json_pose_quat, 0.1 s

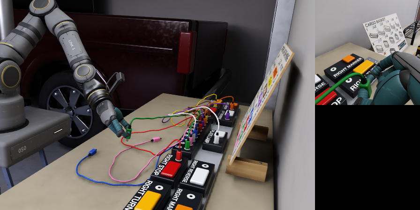R 492 12 136, 68 21 -70, 30 -95 0, 4, tips 15 27 91, 15 49 92, 6 38 52. Base. Camera 780 -609 432, -32 90 -29, 94 35 6
{"arm": {"position": [0.492, 0.012, 0.136], "rotation": [0.058, -0.911, -0.141, -0.382], "gripper": 0.004, "thumb": [0.015, 0.027, 0.091], "index": [0.015, 0.049, 0.092], "middle": [0.006, 0.038, 0.052]}, "base": [0.000, 0.000, 0.000]}

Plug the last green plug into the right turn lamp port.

{"arm": {"position": [0.496, -0.002, 0.134], "rotation": [0.060, -0.911, -0.141, -0.382], "gripper": 0.000, "thumb": [0.018, 0.045, 0.079], "index": [0.018, 0.032, 0.079]}}
